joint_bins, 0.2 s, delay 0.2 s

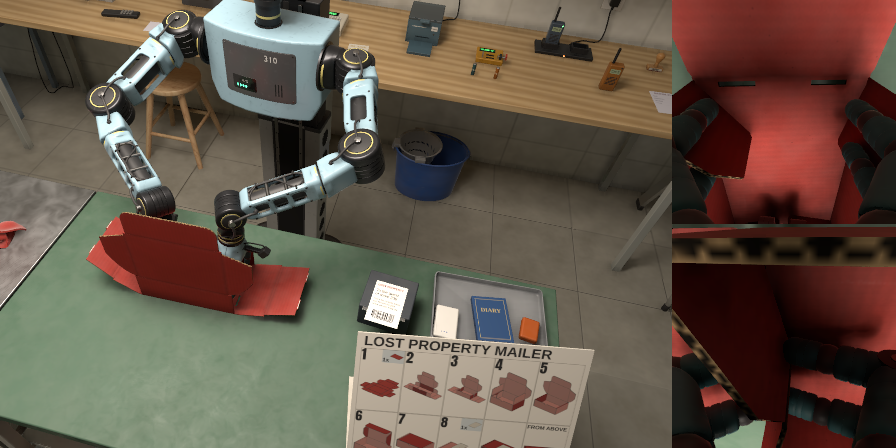R joints 70 22 -91 76 64 -76 -40, 541 -99 827, 16 -7 -99, -13 99 -9, 0, tips 19 -7 108, 19 6 107, -19 6 104, -19 -8 105. L joints 83 27 -103 84 84 -69 -115, 513 90 865, 6 -6 -100, 99 12 5, 90, tips 19 52 131, 19 -55 130, -19 -52 131, -19 55 130. Torso joints 719. Base. Camera 1155 529 1882, -65 -19 -74, -33 94 5

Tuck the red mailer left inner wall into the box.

128 128 128 128 128 128 128 1 128 128 128 128 128 128 128 128 128 128 128 128 130 124 129 125 130 126 129 192 128 126 128 128 133 129 128 132 129 128 124 129 128 128 128 128
